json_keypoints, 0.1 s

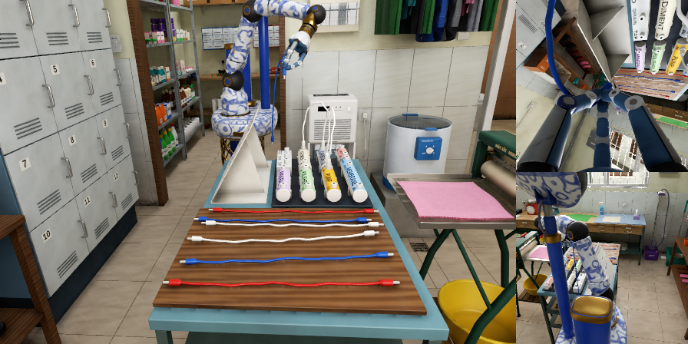R 413 268 1216, 48 -49 -73, 71 71 -1, 0, tips 0 -9 148, 5 3 146, -7 6 148. Base. Camera 1860 278 1345, -92 -9 -37, -8 100 -4
{"arm": {"points": [356.0, 326.7, 1303.8, 406.1, 261.0, 1216.2, 420.3, 275.1, 1216.0], "thumb": [0.0, -8.8, 147.7], "index": [5.2, 2.7, 146.2], "middle": [-7.0, 5.6, 148.5]}, "base": [0.0, 0.0, 0.000]}

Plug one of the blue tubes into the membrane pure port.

{"arm": {"points": [356.7, 329.0, 1302.9, 406.8, 263.0, 1215.5, 420.9, 277.1, 1215.2], "thumb": [0.0, 0.1, 143.2], "index": [-1.6, -1.0, 142.0], "middle": [3.6, -2.1, 141.9]}, "base": [3.5, 24.9, 0.001]}
